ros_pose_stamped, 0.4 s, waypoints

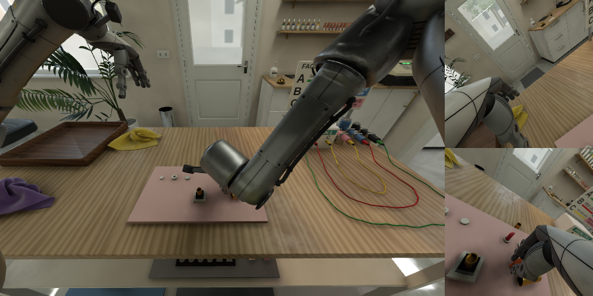R 478 8 45, 0 0 -100, 98 -21 0, 5, tips 16 37 135, 25 59 136, 7 58 136, -11 55 132. L 607 294 330, 0 0 -100, -100 0 0, 104, tips 9 10 133, 25 -112 135, 7 -113 135, -11 -113 131. Camera 143 6 450, 81 4 -59, 5 -100 0
right_pose: {position: {x: 0.4775, y: 0.0082, z: 0.0446}, orientation: {x: -0.777, y: -0.629, z: 0.001, w: 0.001}}
right_gripper: {position: 0.0048}
right_thumb: {thumb_x: 0.0163, thumb_y: 0.0374, thumb_z: 0.1353}
right_index: {index_x: 0.0252, index_y: 0.0593, index_z: 0.1365}
right_middle: {middle_x: 0.0065, middle_y: 0.0575, middle_z: 0.1360}
right_ring: {ring_x: -0.0111, ring_y: 0.0554, ring_z: 0.1317}
left_pose: {position: {x: 0.6071, y: 0.2944, z: 0.3303}, orientation: {x: 0.707, y: -0.707, z: 0.000, w: 0.001}}
left_gripper: {position: 0.1037}
left_thumb: {thumb_x: 0.0088, thumb_y: 0.0099, thumb_z: 0.1331}
left_index: {index_x: 0.0249, index_y: -0.1125, index_z: 0.1348}
left_middle: {middle_x: 0.0065, middle_y: -0.1126, middle_z: 0.1353}
left_ring: {ring_x: -0.0114, ring_y: -0.1132, ring_z: 0.1313}

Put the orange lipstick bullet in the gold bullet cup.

right_pose: {position: {x: 0.4777, y: 0.0081, z: 0.0523}, orientation: {x: -0.777, y: -0.629, z: 0.001, w: 0.001}}
right_gripper: {position: 0.0000}
right_thumb: {thumb_x: 0.0173, thumb_y: 0.0435, thumb_z: 0.1329}
right_index: {index_x: 0.0248, index_y: 0.0571, index_z: 0.1357}
right_middle: {middle_x: 0.0065, middle_y: 0.0565, middle_z: 0.1350}
right_ring: {ring_x: -0.0111, ring_y: 0.0537, ring_z: 0.1317}
left_pose: {position: {x: 0.6073, y: 0.2948, z: 0.3302}, orientation: {x: 0.707, y: -0.707, z: 0.000, w: 0.000}}
